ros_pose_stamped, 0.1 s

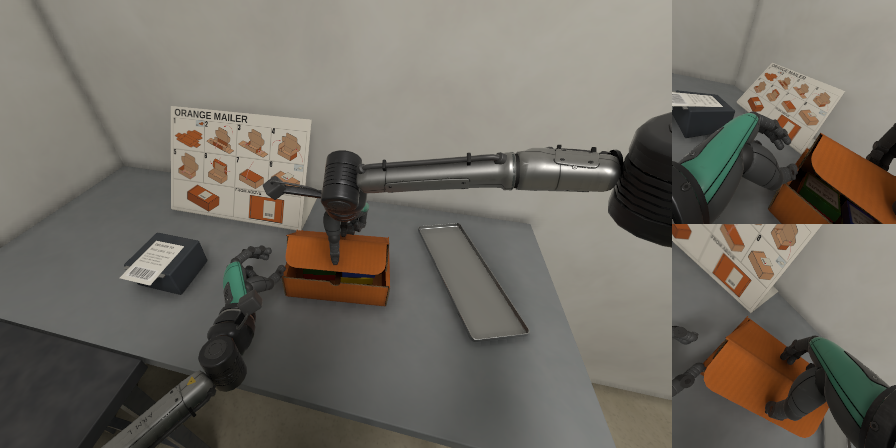R 510 -25 1000, -11 1 -99, 98 -15 -11, 69, tips 15 5 124, 23 89 126, 7 89 125, -10 40 66, -21 39 60. L 501 111 961, 75 -54 -38, -65 -71 -28, 30, tips 16 -24 124, 24 -70 125, 7 -69 125, -10 -41 62, -22 -40 57. Base. Head -2 40. Camera 98 -4 1423, 74 -3 -67, -4 -100 0
right_pose: {position: {x: 0.5102, y: -0.0247, z: 0.9998}, orientation: {x: -0.757, y: -0.651, z: 0.037, w: 0.037}}
right_gripper: {position: 0.0688}
right_thumb: {thumb_x: 0.0152, thumb_y: 0.0049, thumb_z: 0.1244}
right_index: {index_x: 0.0233, index_y: 0.0885, index_z: 0.1257}
right_middle: {middle_x: 0.0067, middle_y: 0.0890, middle_z: 0.1254}
right_ring: {ring_x: -0.0101, ring_y: 0.0399, ring_z: 0.0660}
right_little: {little_x: -0.0212, little_y: 0.0389, little_z: 0.0598}
left_pose: {position: {x: 0.5006, y: 0.1108, z: 0.9609}, orientation: {x: 0.742, y: -0.372, z: 0.551, w: 0.089}}
left_gripper: {position: 0.0303}
left_thumb: {thumb_x: 0.0155, thumb_y: -0.0242, thumb_z: 0.1240}
left_index: {index_x: 0.0238, index_y: -0.0698, index_z: 0.1254}
left_middle: {middle_x: 0.0068, middle_y: -0.0692, middle_z: 0.1250}
left_ring: {ring_x: -0.0098, ring_y: -0.0409, ring_z: 0.0623}
left_little: {little_x: -0.0218, little_y: -0.0396, little_z: 0.0568}
base: {forward: 0.0000, left: 0.0000, turn_left: 0.000}
head: {pan: -0.042, tilt: 0.700}

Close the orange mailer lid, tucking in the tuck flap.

right_pose: {position: {x: 0.5078, y: -0.0237, z: 0.9954}, orientation: {x: -0.755, y: -0.655, z: 0.032, w: 0.026}}
right_gripper: {position: 0.0683}
right_thumb: {thumb_x: 0.0151, thumb_y: 0.0049, thumb_z: 0.1244}
right_index: {index_x: 0.0234, index_y: 0.0884, index_z: 0.1257}
right_middle: {middle_x: 0.0063, middle_y: 0.0889, middle_z: 0.1253}
right_ring: {ring_x: -0.0102, ring_y: 0.0399, ring_z: 0.0659}
right_little: {little_x: -0.0209, little_y: 0.0388, little_z: 0.0599}
left_pose: {position: {x: 0.4952, y: 0.1281, z: 0.9670}, orientation: {x: 0.741, y: -0.372, z: 0.551, w: 0.090}}
left_gripper: {position: 0.0301}
left_thumb: {thumb_x: 0.0153, thumb_y: -0.0245, thumb_z: 0.1240}
left_index: {index_x: 0.0236, index_y: -0.0703, index_z: 0.1250}
left_middle: {middle_x: 0.0073, middle_y: -0.0692, middle_z: 0.1250}
left_ring: {ring_x: -0.0098, ring_y: -0.0408, ring_z: 0.0640}
left_little: {little_x: -0.0214, little_y: -0.0398, little_z: 0.0580}
base: {forward: -0.0001, left: 0.0001, turn_left: 0.000}
head: {pan: -0.043, tilt: 0.701}
